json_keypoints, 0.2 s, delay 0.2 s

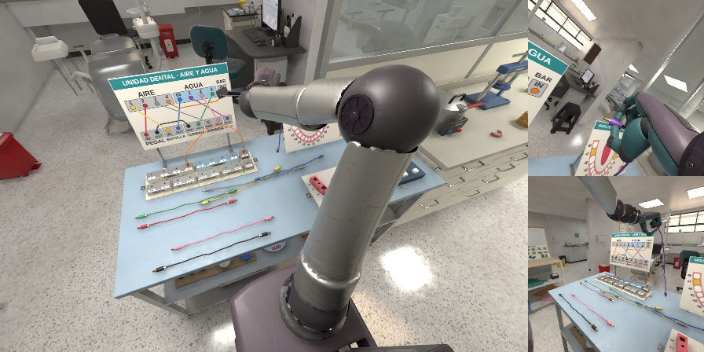R 672 -107 1231, 56 -32 -77, 66 -40 64, 2, tips 19 34 105, 19 58 108, 7 45 62, -10 43 55, -22 42 50. Base. Camera 14 128 1605, 60 -21 -77, -33 -94 0
{"arm": {"points": [605.5, -68.5, 1322.8, 665.1, -102.4, 1223.8, 679.5, -111.2, 1237.9], "thumb": [18.9, 34.5, 105.4], "index": [19.3, 57.6, 107.6], "middle": [6.7, 45.4, 62.3], "ring": [-9.9, 42.6, 55.5], "little": [-22.2, 42.0, 50.3]}, "base": [0.0, 0.0, 0.000]}

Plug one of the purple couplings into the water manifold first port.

{"arm": {"points": [562.6, -60.1, 1328.0, 623.3, -95.7, 1230.3, 636.8, -102.8, 1243.3], "thumb": [19.6, 42.2, 101.8], "index": [20.5, 49.2, 103.2], "middle": [6.7, 44.7, 62.8], "ring": [-10.1, 42.0, 55.8], "little": [-21.5, 41.3, 50.2]}}
